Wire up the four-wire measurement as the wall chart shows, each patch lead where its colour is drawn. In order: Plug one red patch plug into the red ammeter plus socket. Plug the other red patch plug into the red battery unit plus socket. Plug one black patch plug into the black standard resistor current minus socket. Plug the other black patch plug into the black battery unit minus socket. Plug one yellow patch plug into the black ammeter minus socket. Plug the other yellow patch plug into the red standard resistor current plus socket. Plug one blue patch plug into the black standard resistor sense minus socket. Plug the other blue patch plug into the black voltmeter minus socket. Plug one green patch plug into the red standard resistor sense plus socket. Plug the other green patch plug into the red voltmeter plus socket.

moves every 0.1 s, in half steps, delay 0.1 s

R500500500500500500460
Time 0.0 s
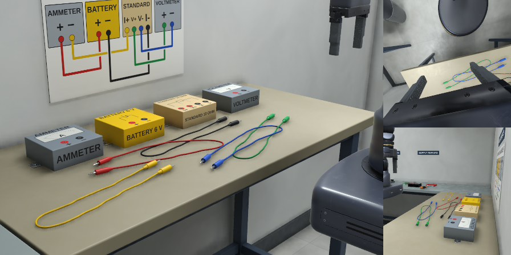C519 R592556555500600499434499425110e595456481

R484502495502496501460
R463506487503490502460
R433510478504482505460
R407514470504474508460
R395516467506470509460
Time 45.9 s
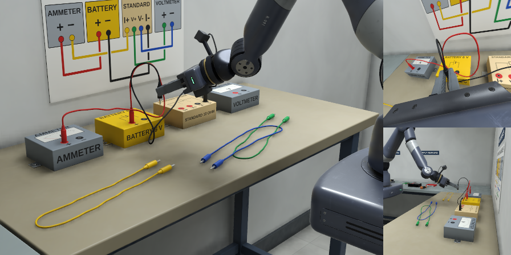C519 R482581555415543531535501594010e555480506

R467500531
R459506540
R458514542
R467526531
R483536518
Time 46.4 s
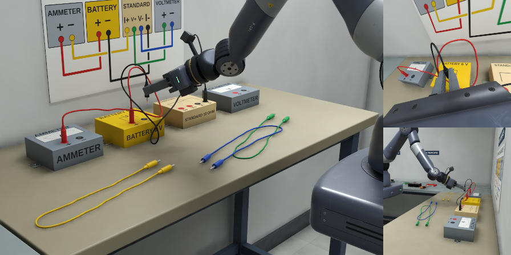C519 R473584564415543531535501594010e552486509

R496536507
R502532501
R503522499
R503516499
R501512498
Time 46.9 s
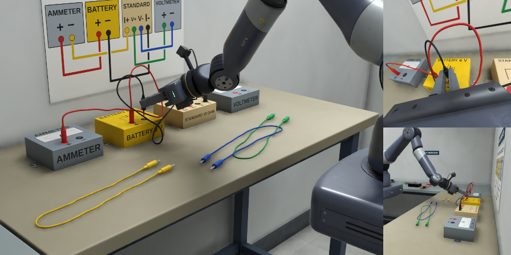C519 R471593566415543531535501594010e548494513

R501510498
R501508498
R503508499
hold
hold
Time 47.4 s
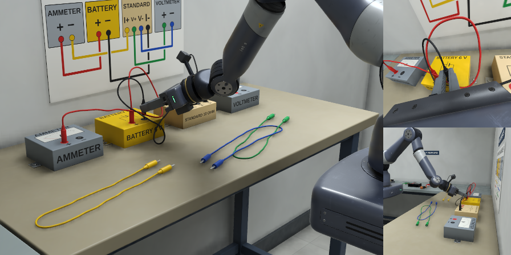C519 R471596566415543531535501594010e547496515

R501500498
hold
hold
R501508498
R501518498
R501524498
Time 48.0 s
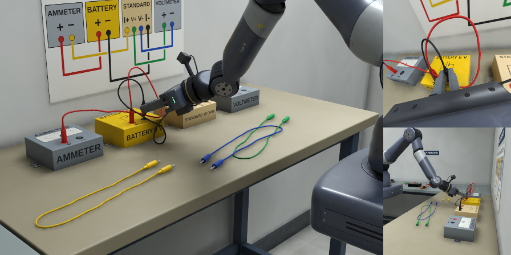C519 R471596566415542531535501594010e547497515

R501522498
R500526500
R500526500
R500524500
R500522500498500496500
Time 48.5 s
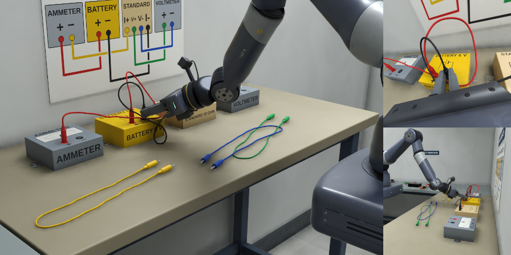C519 R471599566414540531535501594010e546500516

R501512498
R501504498
R501502498
R501500498
hold
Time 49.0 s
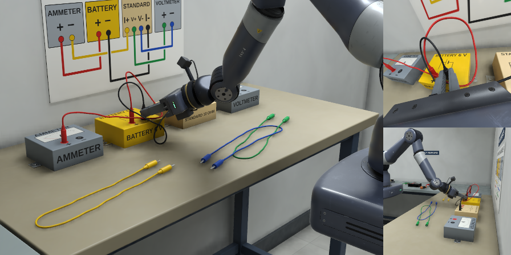C519 R471599566415542531535501594010e546499516

hold
R501500498498500499512
hold
hold
hold
R512492496501498498500
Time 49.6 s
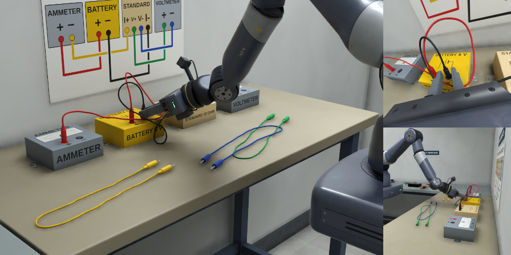C519 R471599566415542531535501594022e546499516

R532482488499496497500
R552466479496492488500
R565450474492482476500
R566444472490476467500
R553452475493474464500
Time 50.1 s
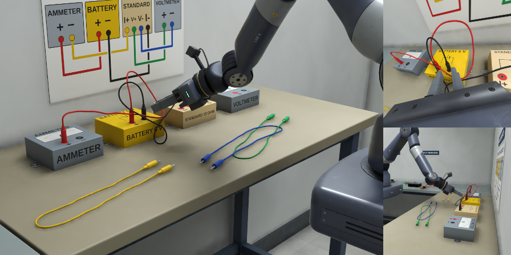C519 R481592562417551523528501596022e554488513

R536460474495474461500
R520470466497470457500
R505478456498466456500
R493488450499464454500
R488496446502462453500
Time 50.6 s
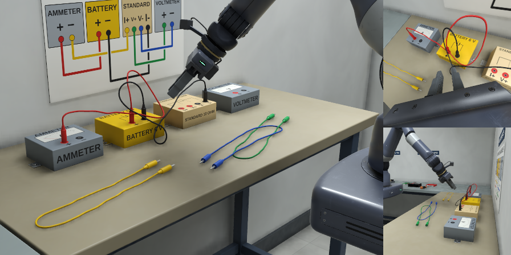C519 R489582553439579500501500600022e560476503

R483500443506462454500
R478502442511462454500
R475504440515460455500
R474508437517460456500
R474510437520460458500
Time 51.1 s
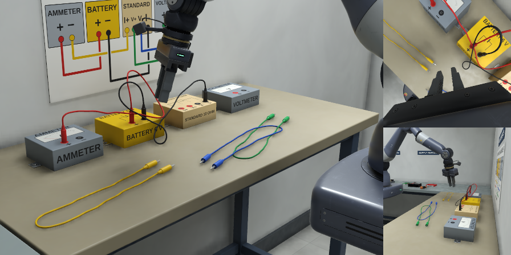C519 R483582537480598492465500594022e548478495

R474514437524460461500
R478522440527460463500
R482532440528460465500
R490542450526466472500
R498548460524472478500
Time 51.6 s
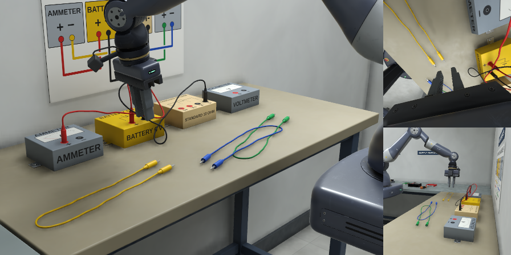C519 R476588520516598515432500573022e532485482

R503544471518480483500
R504532479512488489500
R505518489506494494500
hold
hold
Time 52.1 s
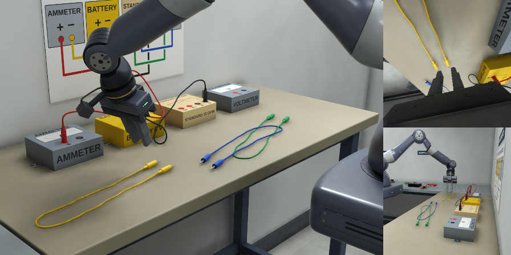C519 R476598513526591533421501561022e524491475

hold
hold
R507508507500498500504
R512520515
R517534521
R519544522
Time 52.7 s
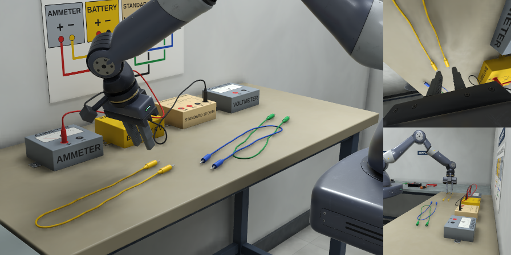C519 R477601515526591533420501560026e524492476

R513546516
R507540507502498501500
R505530503
R503522499
R502514501
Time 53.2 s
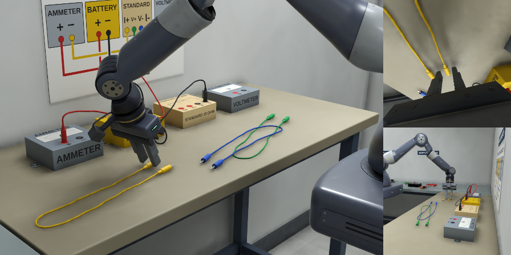C519 R480612518526590534420500559026e521498479

R502508501
hold
hold
R503500499499500502474
hold
R503500499500500500500
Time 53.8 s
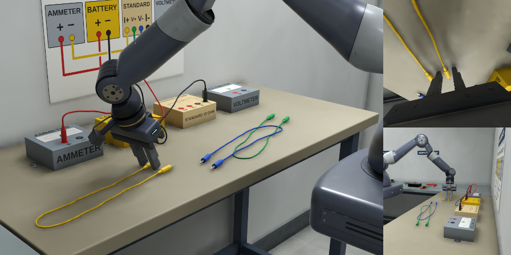C519 R480614518525591534420500560025e520499479

hold
hold
hold
R502488501498502503500
R502466501494506506500
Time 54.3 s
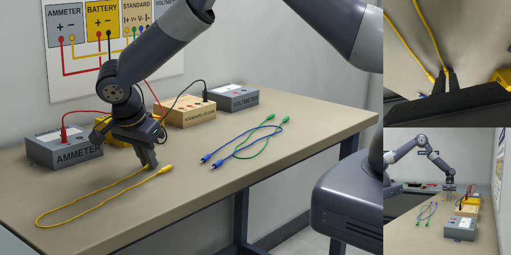C519 R480614518525591533420501560011e520499479

R499440502485512512500
R493418503475518520500
R489414502471522526500
R485422505469524532500
R482434505468526534500
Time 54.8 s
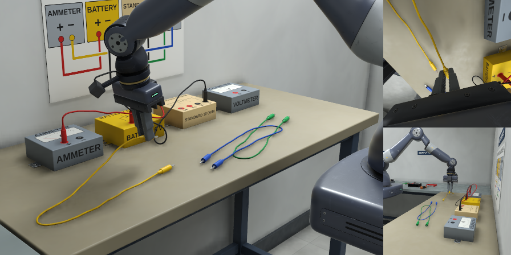C519 R477596518512598512430500571011e530487482

R481444504470526535500
R482454502470526538500
R482462502474528540500
R482470502476528539500
R480476501478528541500
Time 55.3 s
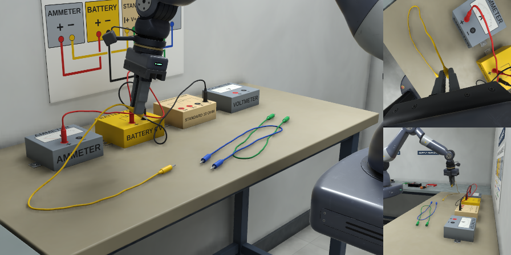C519 R471583520477596487451500587011e542478488

R482480502481528543500
R482486502483528544500
R480488501486530543500
R479490503489530543500
R476492503490528544500
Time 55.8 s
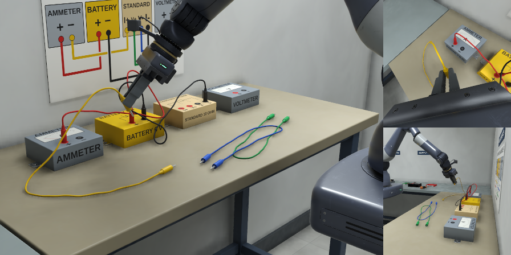C519 R465579520437576484476500597011e549474491

R471496505491528542500
R464500507495528537500
R457504510500526533500
R456506512500524529500
R459506511500520522500
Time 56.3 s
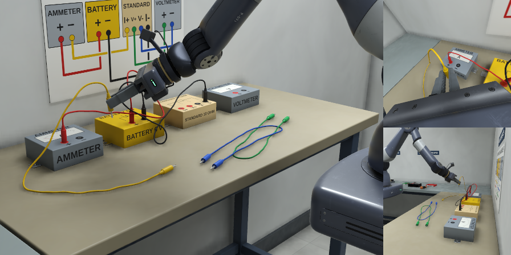C519 R456579522413550501501501600011e545478493

R470504509501514513500
R486502503
hold
hold
hold
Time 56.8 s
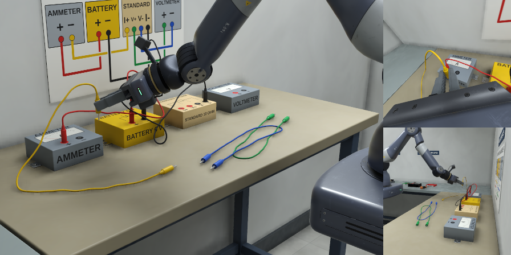C519 R450581524410543508509501600011e540483493

R483496511501500503500
R463498523
R450506529
R450514529
R462526521
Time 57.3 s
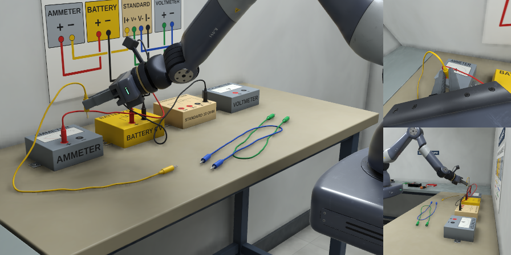C519 R441582529410542508509501600011e537487495

R481536511
R492536504
R499530502
R503522499
R503516499
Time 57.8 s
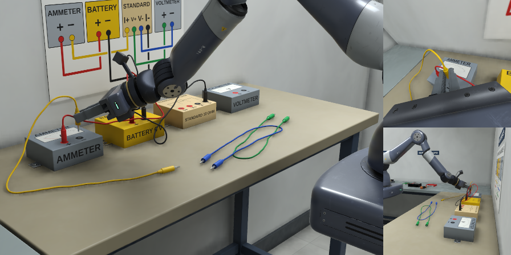C519 R437591531410542508509501600011e531497498

R503512499
R503510499
R503508499
R503508499
hold
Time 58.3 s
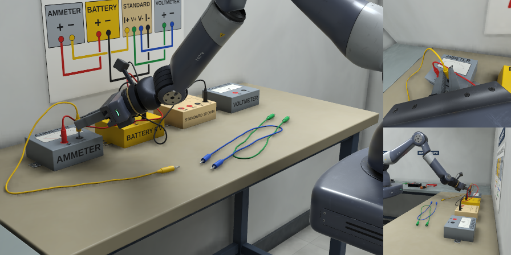C519 R437595531410542508509500600011e530499499

hold
hold
R501508498
R501516498
R501520498
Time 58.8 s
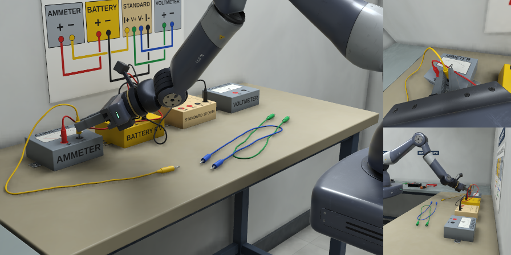C519 R437596531410542508509501600010e529500499

R500522500
R501524498
R503526499
R503526499
R501518498
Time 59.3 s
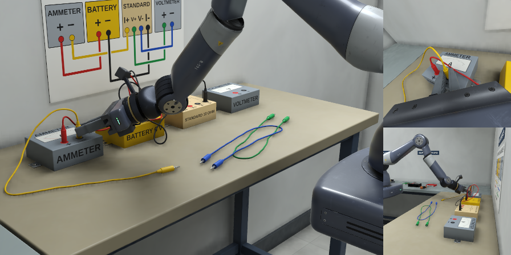C519 R437599531409540508509500600010e528503500

R501506498499500494500
R501498498
R503494499
hold
hold
